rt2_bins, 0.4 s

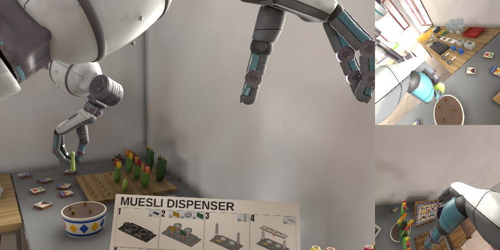R 696 -652 561, 8 -6 -99, 80 -59 10, 119, tips 21 -14 152, 30 130 154, 6 130 155. L 471 249 234, 2 2 -100, 99 -12 1, 8, tips 22 -44 153, 34 -72 154, 9 -73 154. Camera 363 -1115 629, 34 92 -21, 94 -35 1

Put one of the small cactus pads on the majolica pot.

0 128 128 128 128 128 128 0 128 128 128 128 128 128 128 128 128 118 117 69 128 128 128 255 128 128 128 128 128 128 128 128 128
